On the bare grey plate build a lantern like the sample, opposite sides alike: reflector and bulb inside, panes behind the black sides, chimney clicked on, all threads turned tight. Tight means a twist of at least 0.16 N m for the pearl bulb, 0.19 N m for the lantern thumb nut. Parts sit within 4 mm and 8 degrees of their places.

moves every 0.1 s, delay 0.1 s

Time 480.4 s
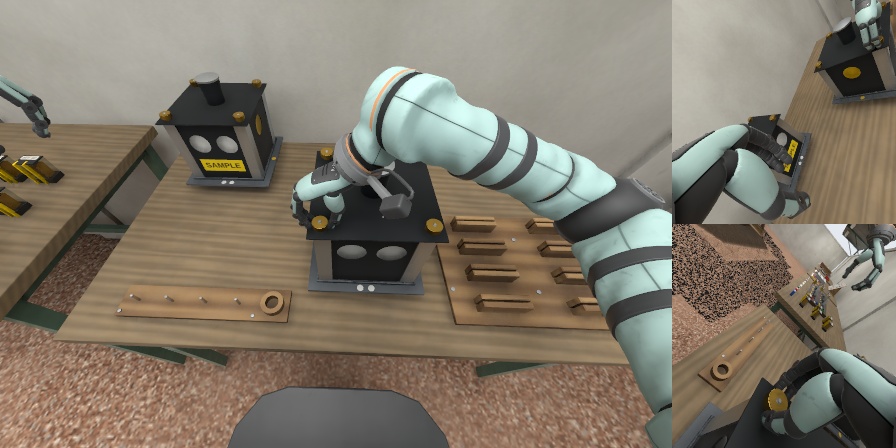C553 R493577309500600500401500515021t513522605i518556605m503554605e583560297 L397546320500600500440500420034t513484604i518437605m503437605e372518232 E502542

Rt501510497i500495498m500497498
R501499499500501500500t502521494i499489496m500494497
R502499499500508500500t503528489i499484493m501491495
R502498499500516500500t502523492i499487496m501492497
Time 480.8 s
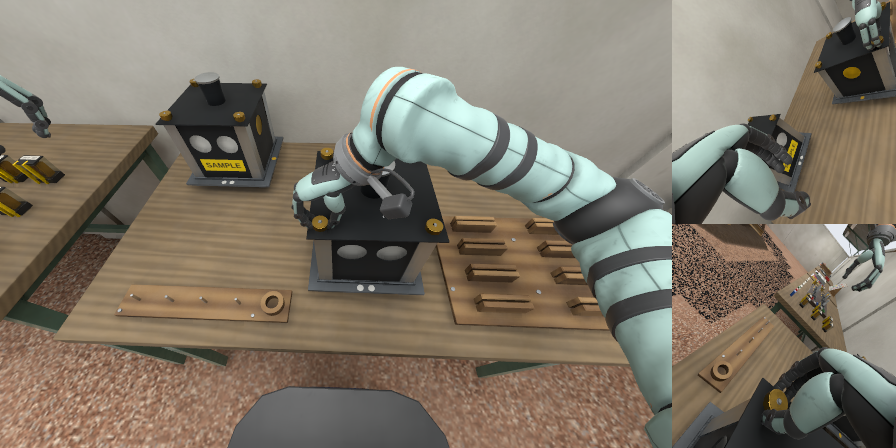C553 R493577309500600500401500515017t513523604i518554605m503552605e583560297 L397546320500600500440500420034t513484604i518437605m503437605e372518233 E502542

R501498499500523500500t502519493i499489496m501494497e501492501
R501498500500527500500t503520493i499487496m500492497
R501498500500528500500t505522492i499486495
R501498499500526500500t506519493i499488496m500493497
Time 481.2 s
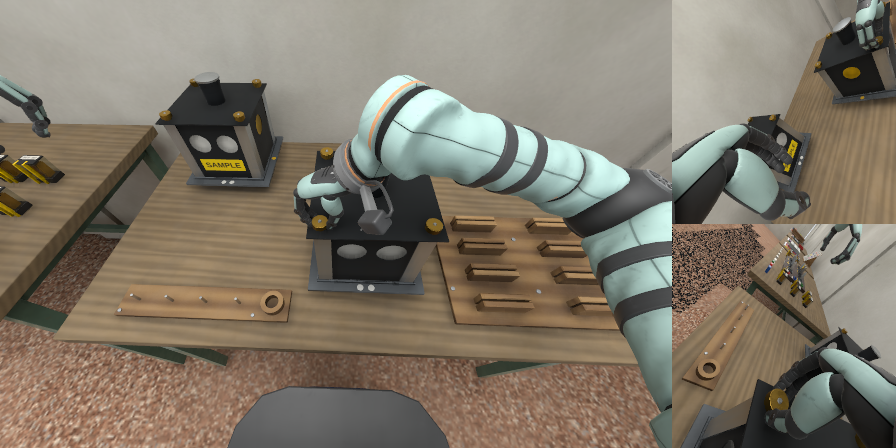C553 R493577309500600500411500545015t510525604i518554605m504552605e584556298 L397546320500600500440500420034t513484604i518437605m503437605e372518233 E502542

R501498499500524500500t508518494i499489497
R501498499500522500500t510521493i499488496
R501498499500520500500t511523491i499487495m500492496
R501498499501519500500t512525490i499486494m500491496
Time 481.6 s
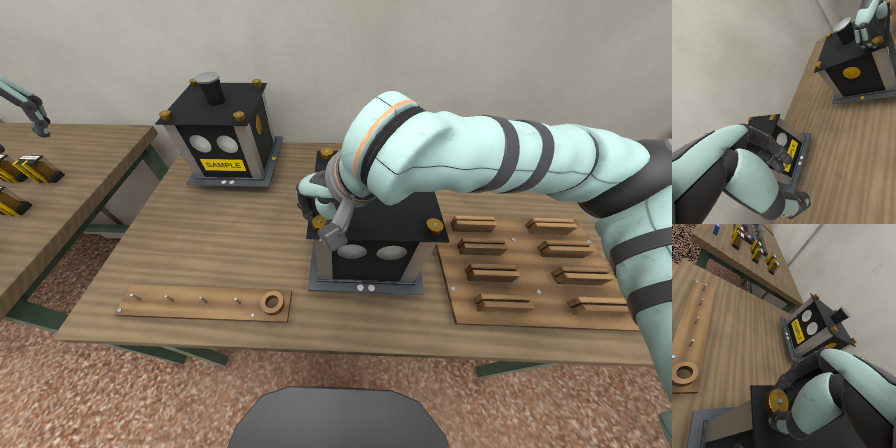C553 R493577309500600500433500574014t506525603i518552605m503552605e582547299 L397546320500600500440500420034t513484604i518437605m503437605e372518233 E502542

R501498499501518500500t514524490e489487503
R501498499500516500500m501493497
R501498499500510500500
Rt517523491i497486494m501494498
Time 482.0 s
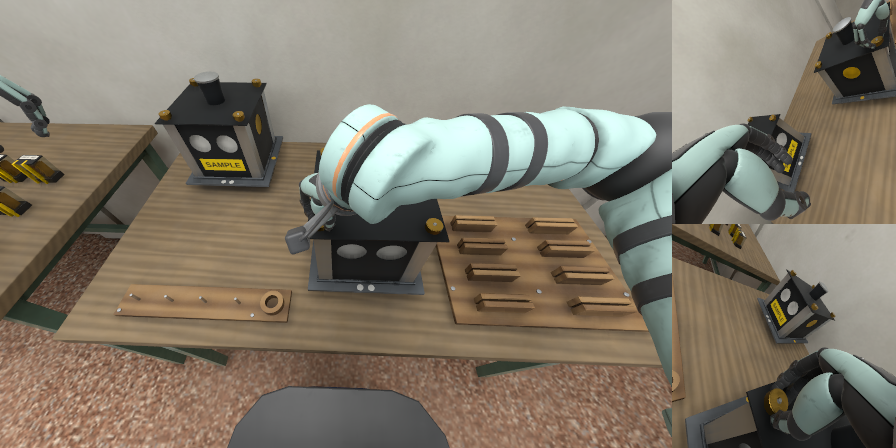C553 R493577309500600500454500589011t505527603i520552604m503550604e578540300 L397545320500600500440500420034t513484604i518437605m503437605e372518233 E502542

hold
Rt519524490
hold
Rt520524489i497485493
Rt514519493i498488495m500497498
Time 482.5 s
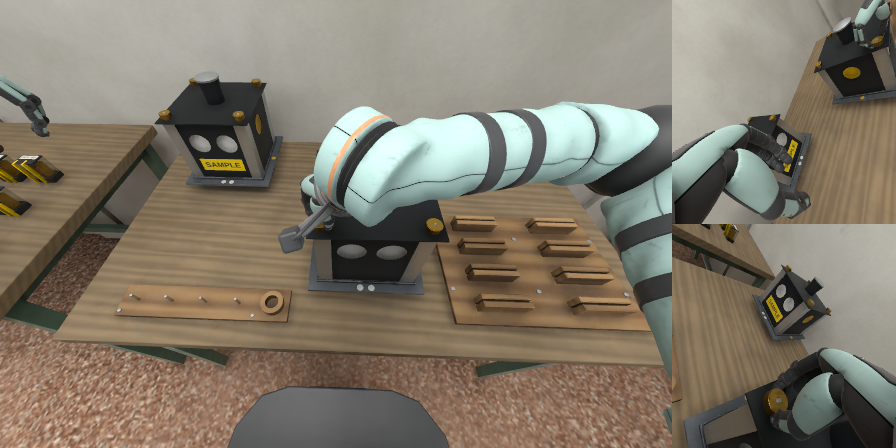C553 R493577309500600501457500590011t506527603i519553605m503549604e577540300 L397545320500600500440500420034t513484604i518437605m503437605e371518232 E502542

R497497496t503506499i500496499m500501500
Rt496499500i502500500m500503501
R497497497t497498500i502500500m500504501
R499497497499500500500t499498500i501501500m500504501
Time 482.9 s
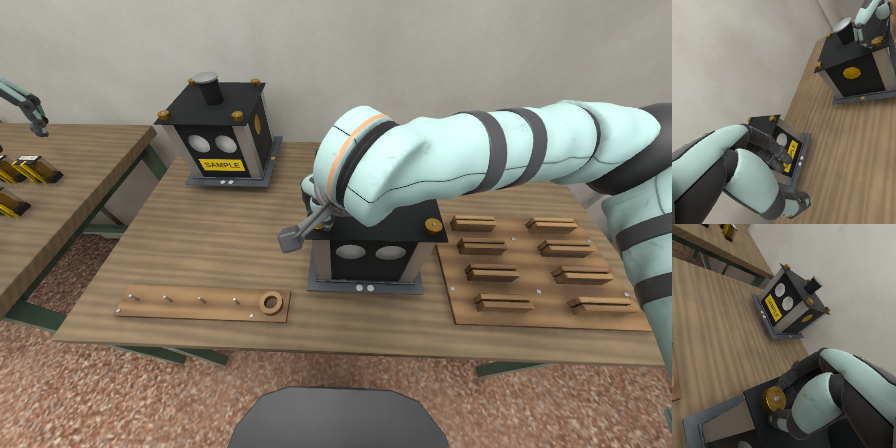C553 R493577309500600500457500590012t506526603i518554605m503549604e577539299 L397545320500600500440500420034t513484604i518437605m503437605e371518232 E502542

Rt501498500i501502500m500504500
Rt503494500i500506500m500507500
R501497499t506490500i499510500m500511500
R501494499t508491501i499507501
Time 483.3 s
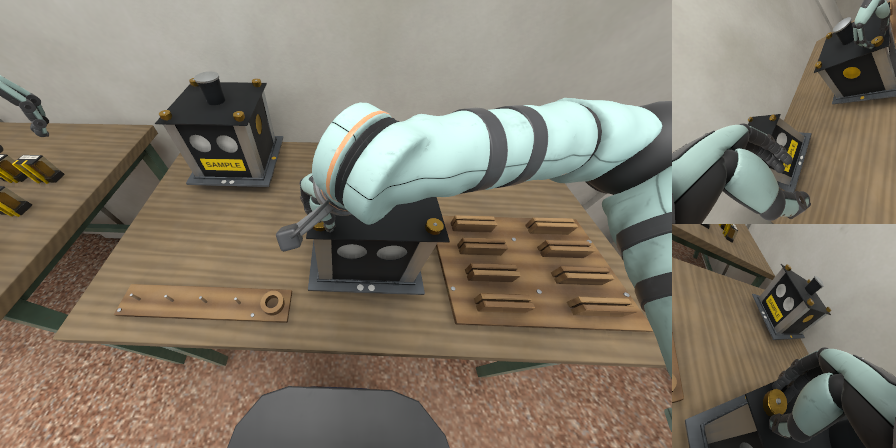C553 R493577309500600500457500590020t504523603i520557605m503555604e577539300 L397545320500600500440500420034t513484604i518437605m503437605e372518232 E502542

R501486499t506495501i499503501m500505501
R501478500t503499501i499499500
R501474506501496500500
R501476515500491500500t501501500
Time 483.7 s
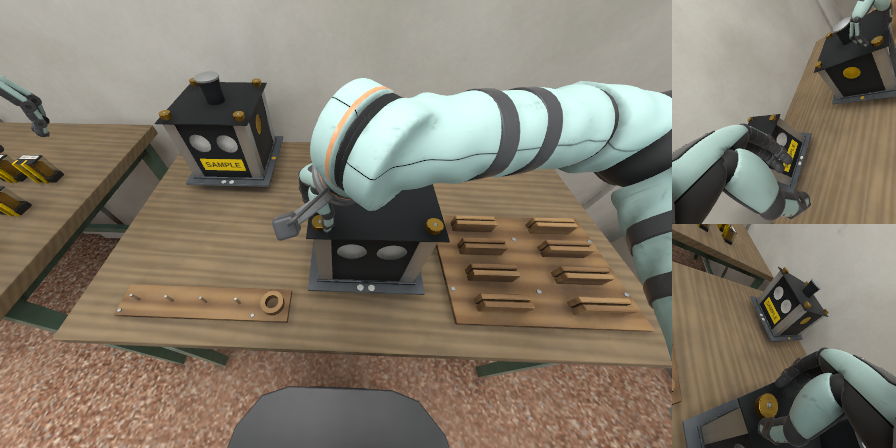C553 R493571309500600500457500590036t512515604i518563606m503563605e577535299 L397545320500600500440500420034t513484604i518437605m503437605e372518232 E502542

R502484530500483500500
R503491543500476500500
R504495550500472501500e499538503
R504496552501471501500e489533504
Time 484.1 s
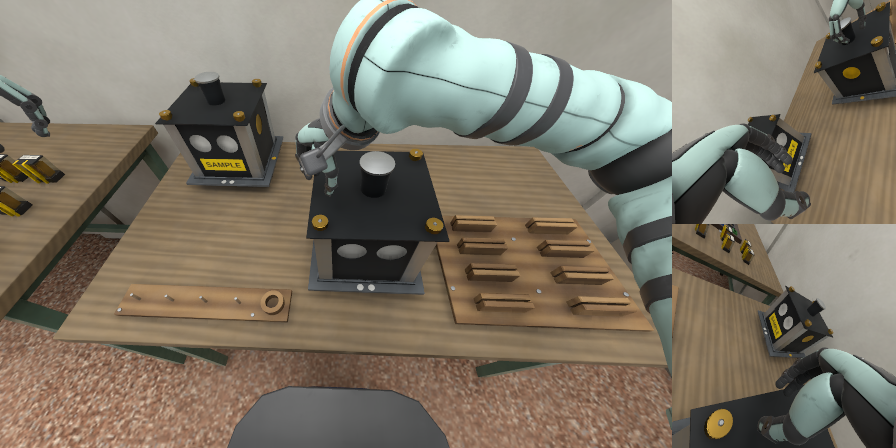C553 R493565319501600499441501580034t513516604i518562605m503563605e580541300 L397545320500600500440500420034t513484604i518437605m503437605e372518233 E502542

R503496552501472500500e479520505
R503497550501473500500e472511505
R502506541502477500500
R502515530502482500500
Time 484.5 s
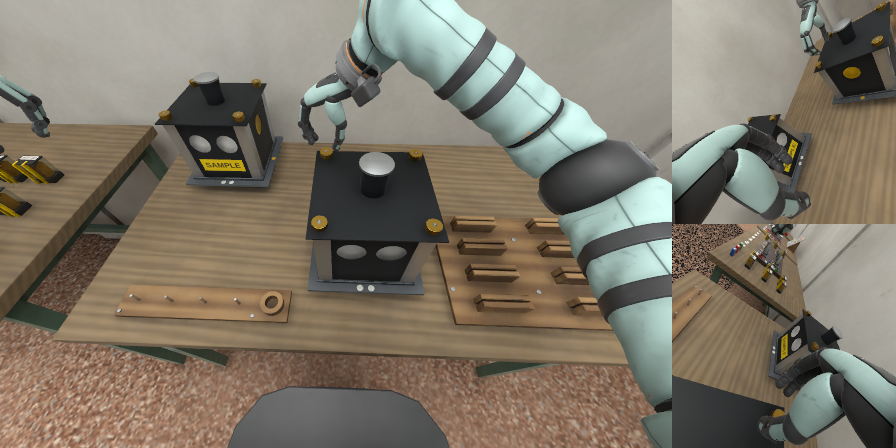C553 R494563342501600498413501548034t513516604i518562605m503563605e572550301 L397546320500600500440500420034t513484604i518437605m503437605e371518232 E502542

R502519517501489500500
R502518506
R502511501501499500500
hold
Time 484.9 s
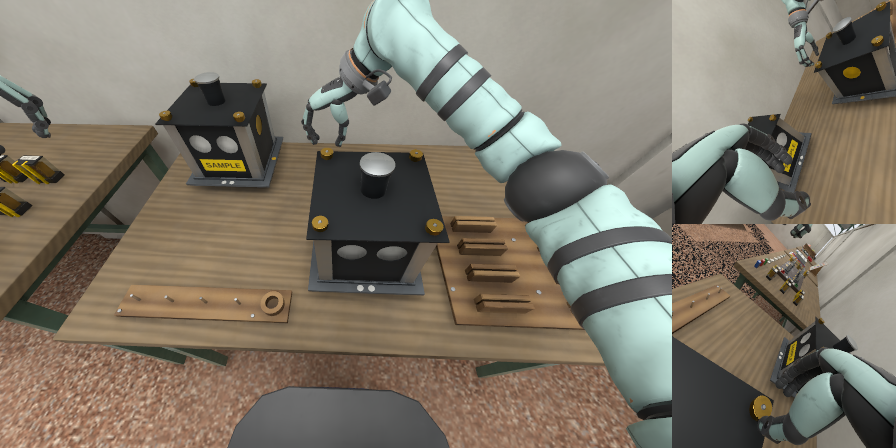C553 R495571354500600499404501527034t513516604i518562605m503563605e565554302 L397546320500600500440500420034t513484604i518437605m503437605e372518232 E502542

hold
hold
R500504498
R500509498
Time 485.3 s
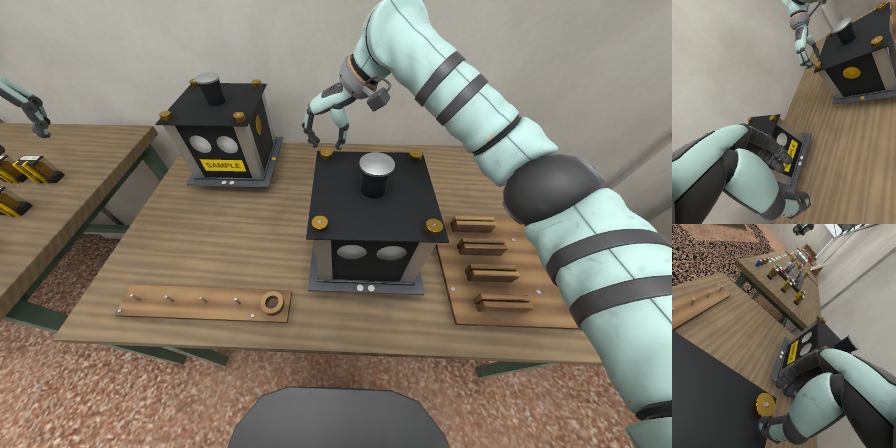C553 R495572354500600500404500527034t513516604i518562605m503563605e565555302 L397546320500600500440500420034t513484604i518437605m503437605e372518232 E502542

R501510498
R501509498t500502500i500498500m500497500
R501505499t500504500i500496500m500495500
R501501499i500496500m500495500
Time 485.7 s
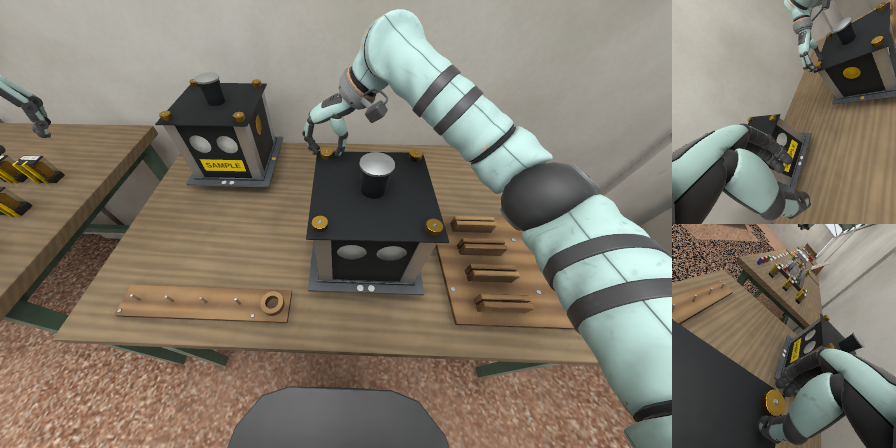C553 R495576354500600500404500527034t513516604i518562605m503563605e566558301 L397546320500600500440500420034t513484604i518437605m503437605e372518232 E502542

Rt500504500i500496500m500495500
Rt500504500i500496500m500495500
Ri500496500m500494500
Rt500504500i500496500m500494500
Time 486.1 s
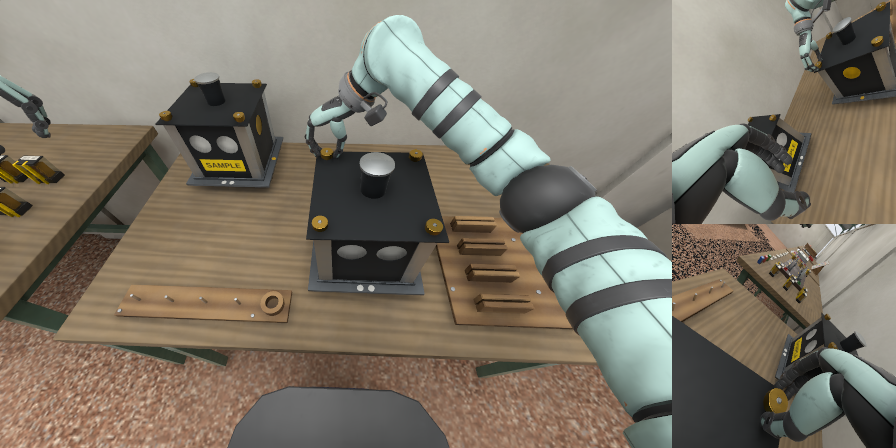C553 R495577354500600500404500527024t513521604i518557605m503556605e566559301 L397546320500600500440500420034t513484604i518437605m503437605e372518232 E502542

Rt500504500i500496500m500494500
Rt500499500i500501500m500494500
Rt500504499i500497499m500498499
Rt501512497i500492498m500497498
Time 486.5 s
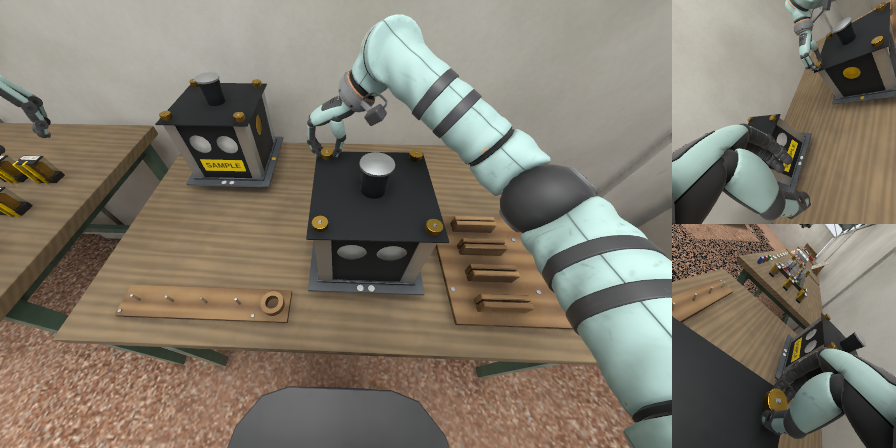C553 R495577354500600500404500527019t513521605i518555605m503550606e566559301 L397546320500600500440500420034t513484604i518437605m503437605e372518232 E502542

Rt502519495i499489497m501495497
Rt501514496i499492498m501496498
Rt501515496i499490497m501494498
hold
R501499498500509500500t501515495m500494497
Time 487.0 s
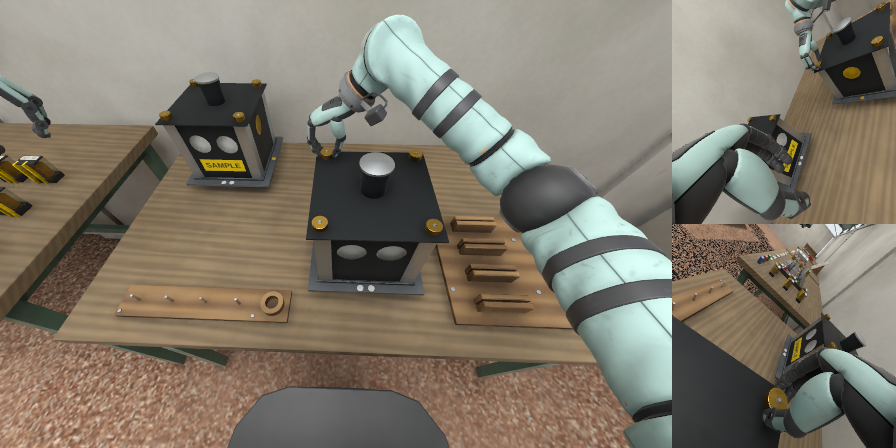C553 R495577354500600500404500527016t513524604i517554605m504551606e566559301 L397546320500600500440500420034t513484604i518437605m503437605e372518232 E502542

R501499498500526500500t501516495i500489497
R502498498500538500500t502517494i500489496m500494497
R502498498501541500500t504518494i499489496m500493497
R502498499501539501500t506519494i499488496m500491496
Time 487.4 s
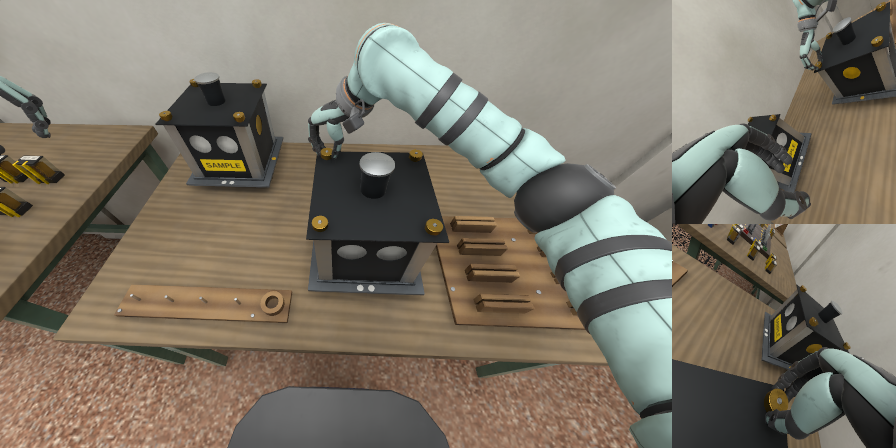C553 R495577354501600500418501557015t509525604i518553605m503552606e570558301 L397546320500600500440500420034t513484604i518437605m503437605e372518232 E502542

R502498499500535501500t509519494
R502498499500530500500t511519494m501490496
R501498499500527500500t512519494
R501498498500525500500
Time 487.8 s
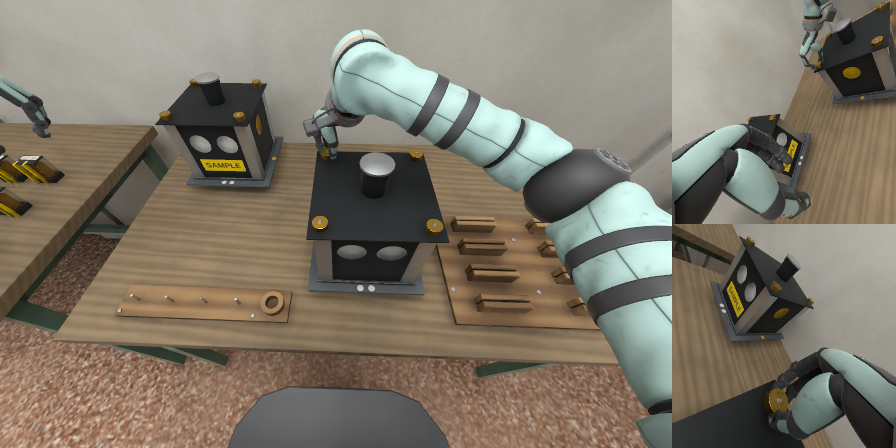C553 R495578354500600500457500590013t506526603i519552605m503551605e570553301 L397546320500600500440500420034t513484604i518437605m503437605e372518232 E502542

R501498498500523500500t513519494i497488496
R501498498500522500500
R501498498500520500500t514519493i497487495
R501498498500518500500
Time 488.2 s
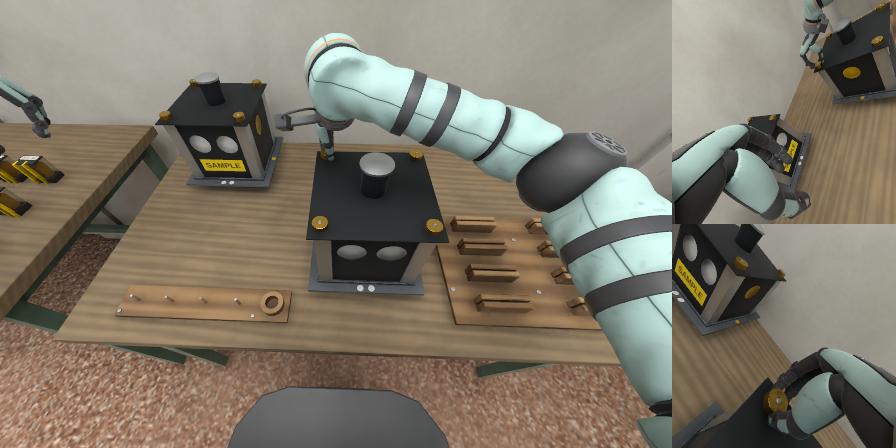C553 R495578354500600500495500600013t506526604i519553605m504550605e566548302 L397546320500600500440500420034t513484604i518437605m503437605e372518232 E502542

R499498498500517500500t515519493m500494498
R497498498500513500500
R497498498
R497498498499502500500
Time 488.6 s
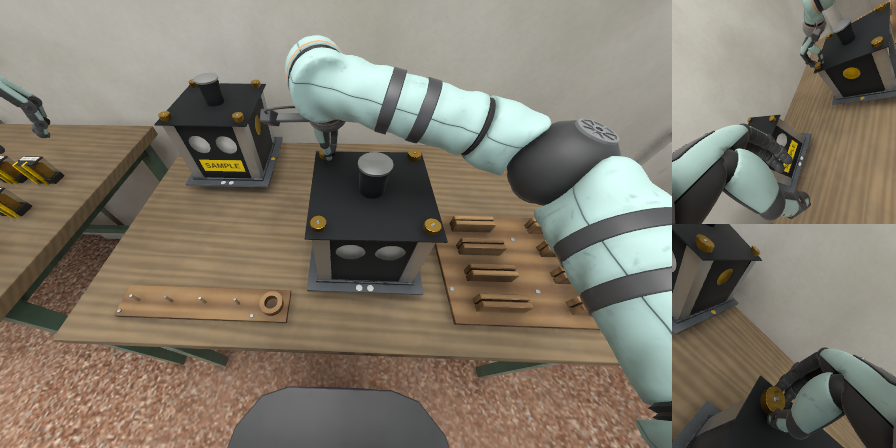C553 R495578354500600501516499599011t507526603i517553605m504547605e560545303 L397546320500600500440500420034t513484604i518437605m503437605e371518232 E502542

hold
hold
R497497498500500501500t512514496i500490497m500498499
Rt504505499i500497499m500499500
Rt500499500i500501500m500501500
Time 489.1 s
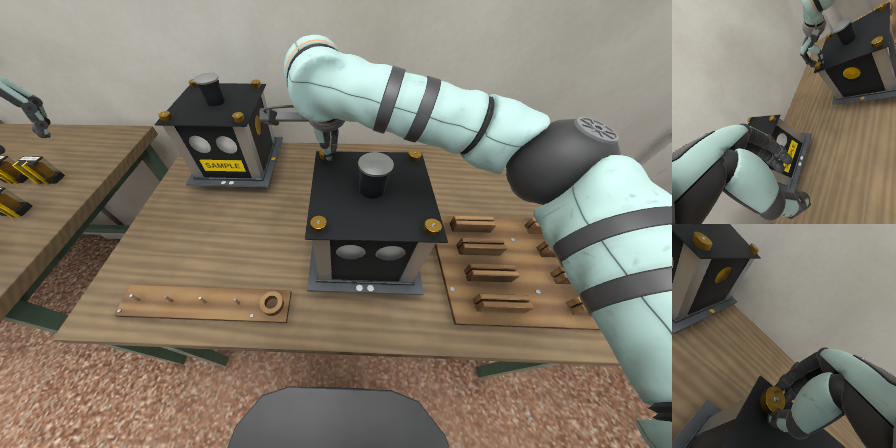C553 R495578354501600500517500599011t507527603i517553605m504547605e560545303 L397546320500600500440500420034t513484604i518437605m503437605e371518232 E502542

Ri499501500m500501500
Rt502498500i499502500m500502500
R498498498500497500500t503498500i500502500m500502500
R499498498500482500500t504495500i500506499m500507499
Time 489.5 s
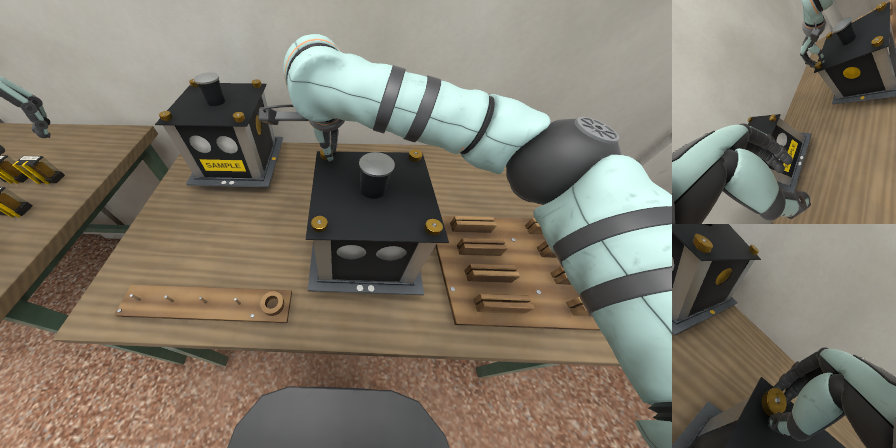C553 R495577354500600500517500599015t505525603i517554605m503549605e560544302 L397546320500600500440500420034t513484604i518437605m503437605e371518232 E502542

R500499498499466500500t506492501i500507500m500512499
R501499499499458501500t506493501m501512499
R502499499500457501500t504503501i501497500m500503500
R502499499500457501500t502507500m500502500
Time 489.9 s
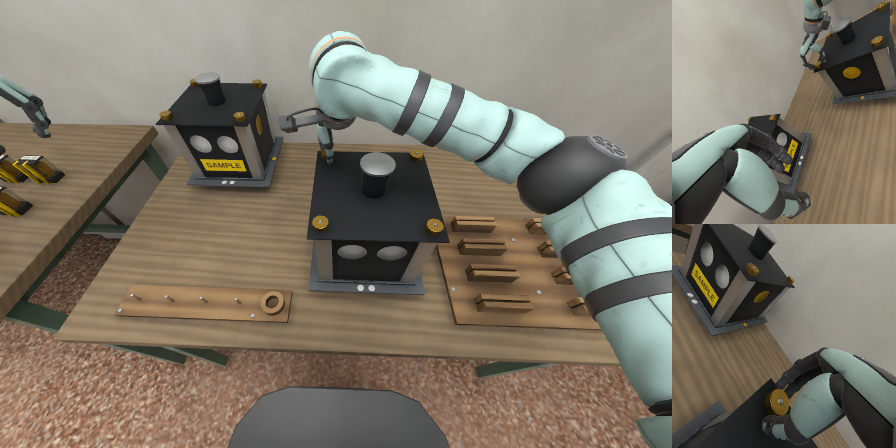C553 R495577354501600500483501598029t510518604i517561605m503559605e568550302 L397546320500600500440500420034t513484604i518437605m503437605e372518232 E502542

R501498499500460501500m500501501
R500498499501475501500t500506500i500496500
R501498499501491500500t500501500i500496500
R501499499t500499500i500496500
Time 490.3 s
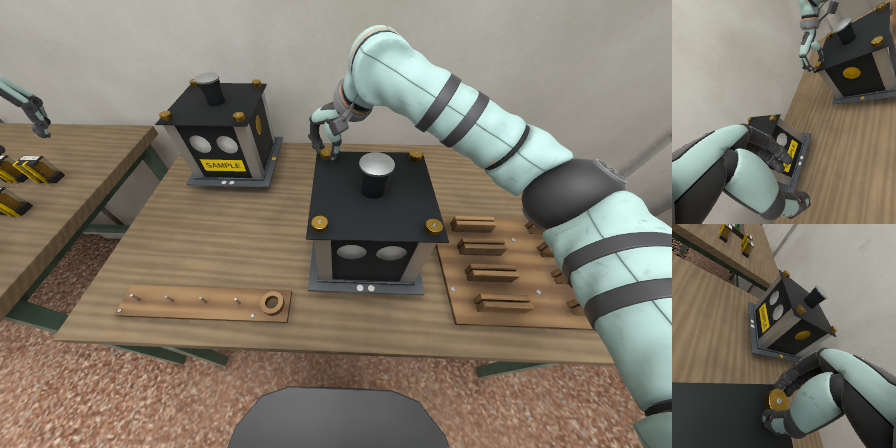C553 R495577354500600500429500570024t513523605i518556605m504563605e572556301 L397546320500600500440500420034t513484604i518437605m503437605e371518232 E502542

Rt500503499i500499500m500498500
Rt501513497i499494498m500495499
R502499499500501500500t501521493i499489496m500493498
R501499499500508500500
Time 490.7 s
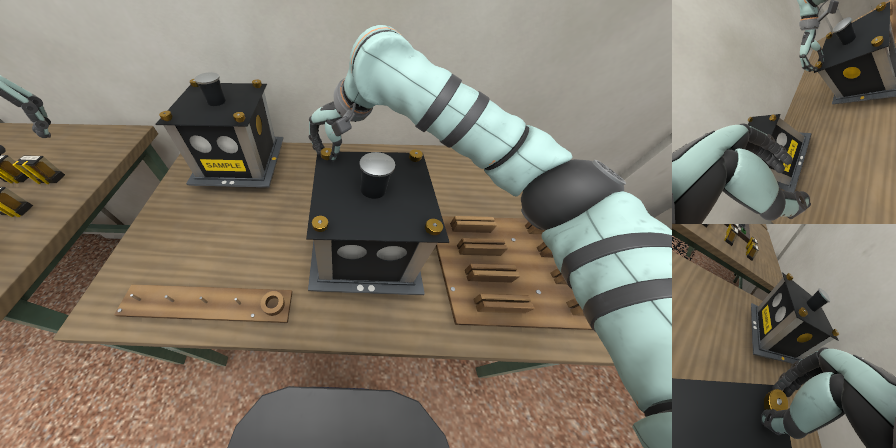C553 R495577354500600500428500569024t513522605i518555605m504562605e572556301 L397546320500600500440500420034t513484604i518437605m503437605e372518233 E502542

R501498499500516500500t501520493i499487496m500496499
R501498500500523500500t502520492i499486495m500498499e495496501
R500498500500527500500t503521493i499484495m500497500
R501498500500528500500t505521492
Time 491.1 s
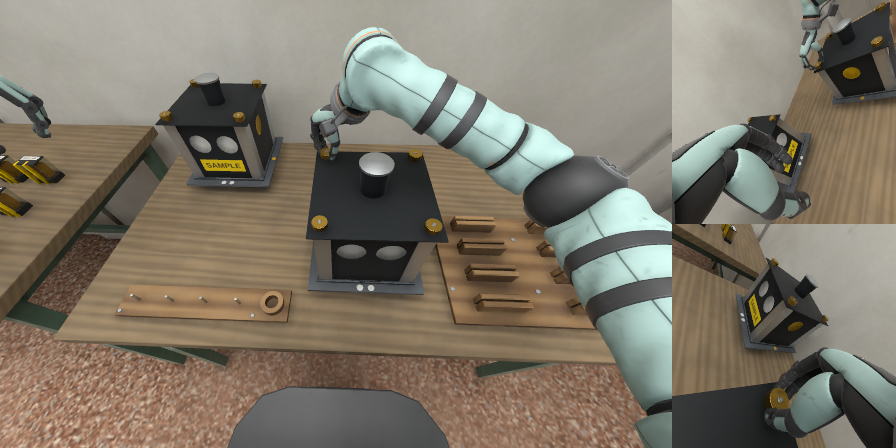C553 R495578354500600500444500583017t511526604i518554605m504556603e571555301 L397546320500600500440500420034t513484604i518437605m503437605e371518233 E502542

R501498501500527500500
R502498501501524500500t509522492i499486495m500498499
R502498500501522500500
R502498500500521499500t513522492
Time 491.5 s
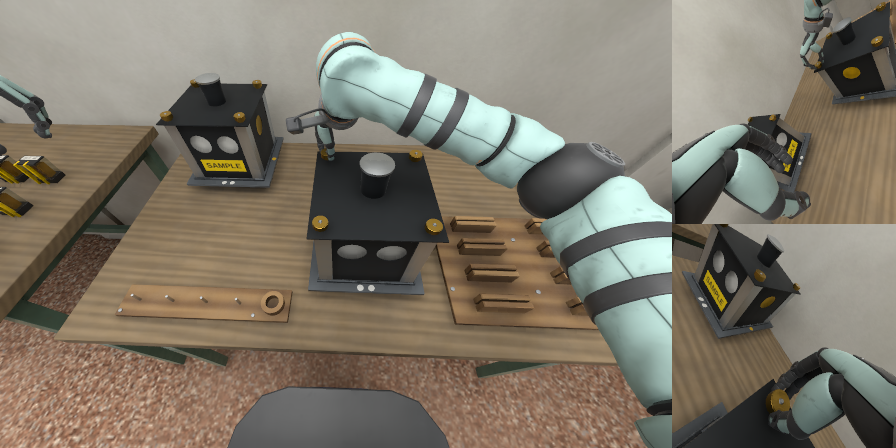C553 R495578354500600500479500598015t506526603i518552605m504555604e567551302 L397546320500600500440500420034t513484604i518437605m503437605e372518233 E502542

R502498500500520499500
R502498500500518500500t516522492m500497499
R502498500501516500500
R502498499501511500500t519522492
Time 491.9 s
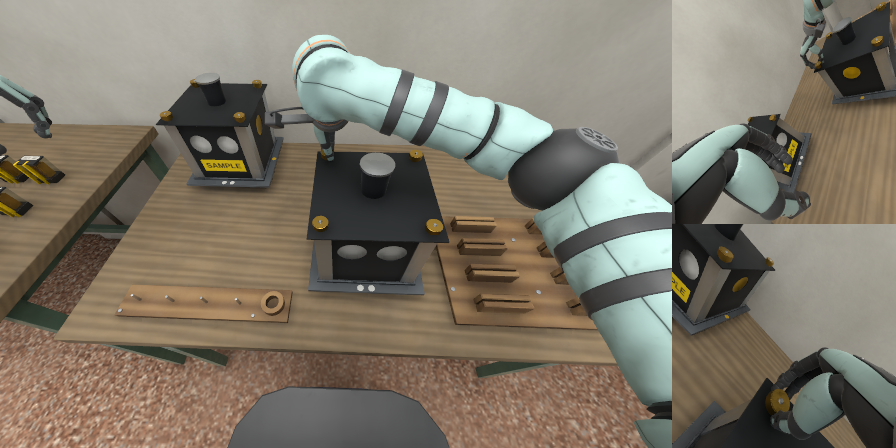C553 R495578354500600500507500600014t504527603i519552605m504555604e562547303 L397546320500600500440500420034t513484604i518437605m503437605e372518233 E502542

hold
hold
R502497500t514517494i498490496
Rt506506499i499496499m500499500
Rt500499500i500501500m500501500
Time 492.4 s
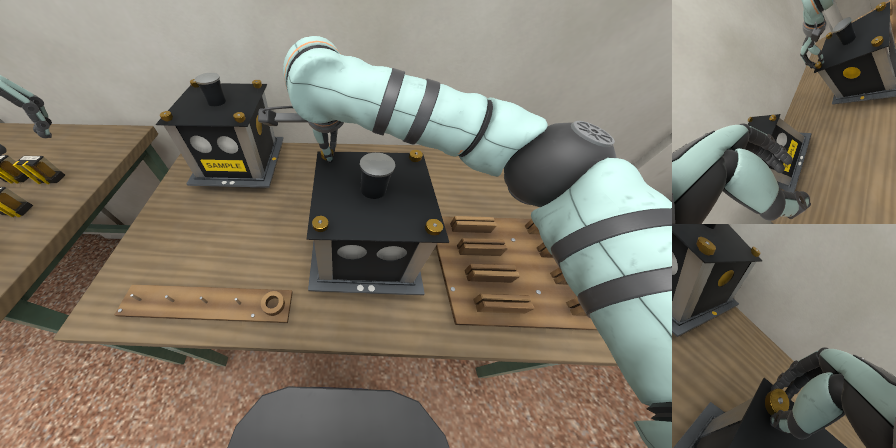C553 R495578354500600500516500599014t504527603i519553605m504554603e561545303 L397546320500600500440500420034t513484604i518437605m503437605e372518233 E502542

Rt500499500i500501500m500502500
Rt501499500i500502500m500503500
R501498498499497500500t501498500i500502500m500503500
R500499498499482500500t503493500i500506500m500506501
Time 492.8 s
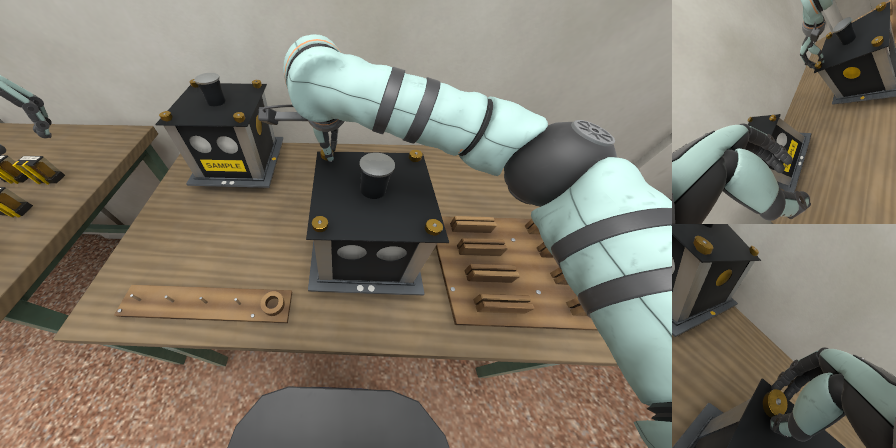C553 R495577354500600500517500599018t503524603i520554605m504556604e561545303 L397546320500600500440500420034t513484604i518437605m503437605e372518232 E502542

R500499498500466500500t507492501i499506500
R502499499501459500500t507494501m500503501
R502499499500457500500t507504501i498497500m500498501
R502499499500457501500m500496500
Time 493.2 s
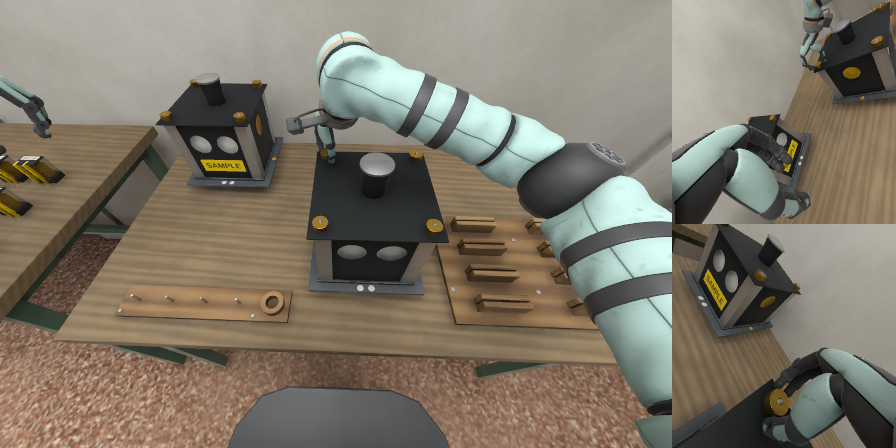C553 R495578354501600500475500597031t509517604i519560605m504561604e568551302 L397546320500600500440500420034t513484604i518437605m503437605e372518233 E502542

R501498499500460501500m500496500
R501498499501475500500t501505500i500496500m500496500
R501498499501491500500t500502500i500496500m500496500
Rt500499500i500498500m500496500
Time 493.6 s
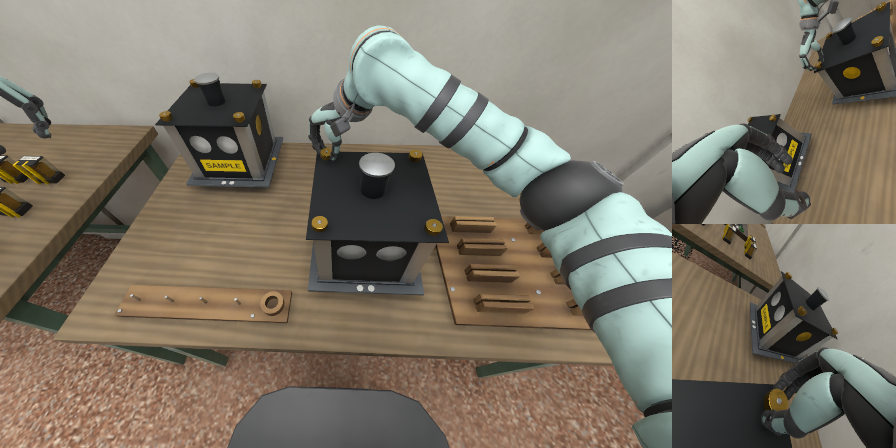C553 R495577354500600500428500569021t513523605i518556605m504557605e571557301 L397546320500600500440500420034t513484604i518437605m503437605e371518232 E502542

R501499499t500499500i500501500m500496501
Rm500496501
R501499498500501500500m500495500
R501498498500508500500t500507499i500496499m500499499
R501499498500516500500t501515496i499490498m500496498
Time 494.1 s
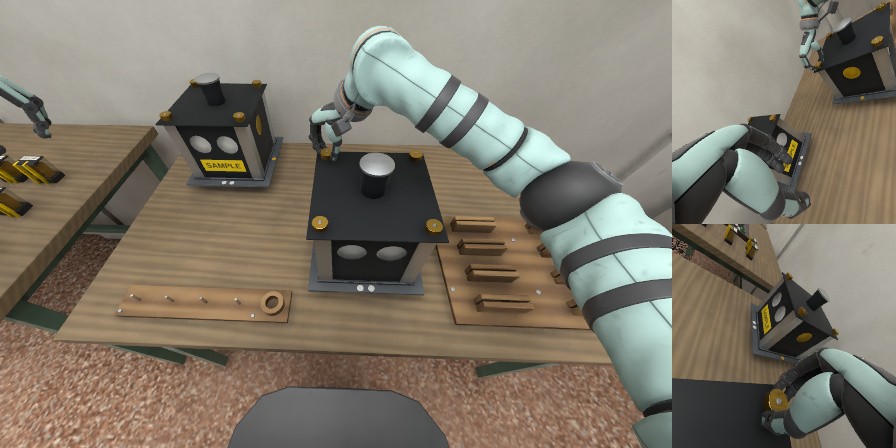C553 R495578354500600500428500569021t513521605i518556605m504553606e571557301 L397546320500600500440500420034t513484604i518437605m503437605e372518232 E502542

R501499498500522500500t502523492i499485495m500493496
R501498499500527500500t502518494i499488496m500494497
R501498499500527500500t504518494i500488496m500493497
R501498499500526500500
